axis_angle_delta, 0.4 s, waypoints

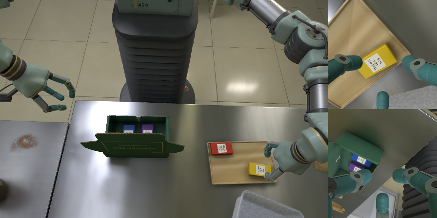R 475 -255 195, 1 42 -91, -100 0 0, 32, tips 0 -24 147, 21 12 147, -21 12 147. L 620 409 84, 0 0 -100, 16 99 0, 59, tips 0 37 147, 32 -19 147, -33 -18 146. Base. Camera 791 48 789, -45 0 -89, -4 100 2

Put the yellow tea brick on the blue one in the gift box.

right position: 0.0 0.0 0.0; thumb: 0.0 0.0 0.0; index: 0.0 0.0 0.0; middle: 0.0 0.0 0.0
left position: 0.5 -0.5 -5.2; rotation: 0.01 0.03 1.00 3.0; gripper: 5.9; thumb: 0.0 0.0 0.0; index: 0.1 0.0 0.0; middle: 0.0 0.0 0.0
base: 0.0 0.0 0.0
